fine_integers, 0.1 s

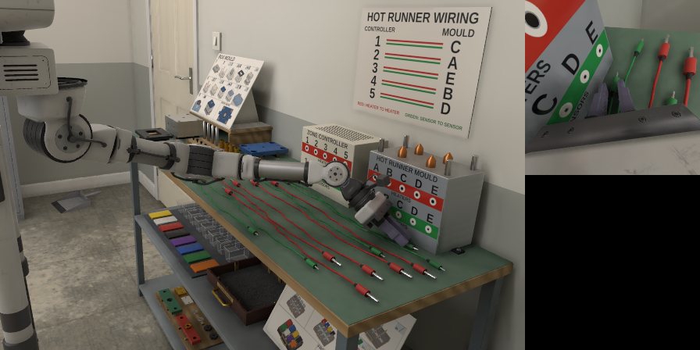R 944 -315 19, 42 -70 -58, -86 -51 -1, 19. Base. Camera 147 -995 505, 48 82 -32, 87 -50 3
94400,-31489,1857,21293,-12208,11054,1860,0,0,0

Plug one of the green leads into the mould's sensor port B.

94386,-31503,1552,21331,-12235,11017,2567,6,-11,0
